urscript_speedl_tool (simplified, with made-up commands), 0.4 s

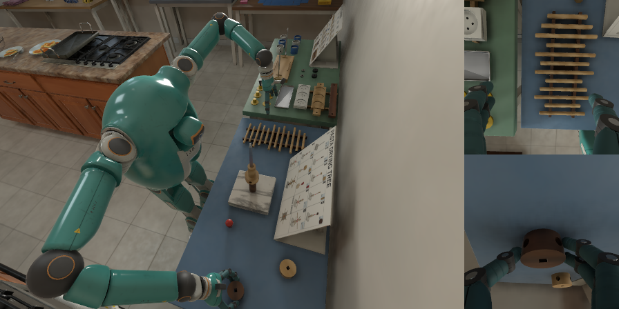R -78 878 112, 53 84 5, -8 0 100, 52, tips 0 -34 145, 12 35 146, -12 35 147. L 131 711 916, 16 99 -5, -32 0 -95, 126, tips 0 75 145, 12 -74 147, -12 -74 147. Base. Camera 902, -8 77 63, 100 10 0

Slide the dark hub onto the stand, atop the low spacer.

right: speedl(in_tool([-0.103, 0.077, -0.103, -0.03, 0.20, -0.12]), a=5)
right: rq_move(181)
right: set_thumb([0.000, 0.005, -0.001])
right: set_index([0.000, -0.010, -0.003])
right: set_middle([0.000, -0.007, -0.003])
left: speedl(in_tool([0.000, 0.000, 0.000, 0.00, 0.00, 0.00]), a=5)
left: rq_move(0)
left: set_thumb([0.000, 0.000, 0.000])
left: set_index([0.000, 0.000, 0.000])
left: set_middle([0.000, 0.000, 0.000])
set_base([0.000, 0.000, 0.000])
